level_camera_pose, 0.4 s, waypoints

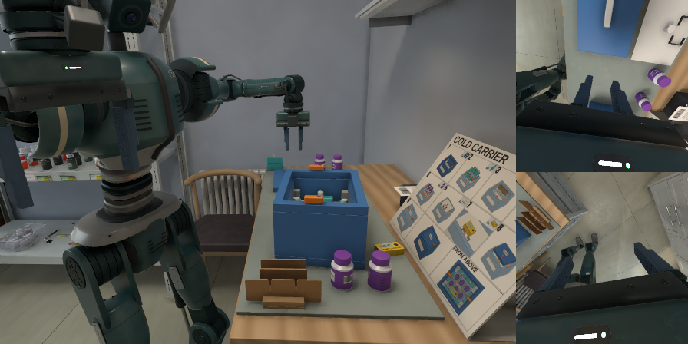R -191 95 316, 0 100 0, -49 0 -87, 110. L 113 257 1070, 0 100 0, 99 0 -17, 34. Base. Camera 445, -2 31 95, 100 5 0
R452524329500600500451500413110 L528564517500600500599500483034 B500500500

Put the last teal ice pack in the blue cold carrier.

L521572554500600500599500486034
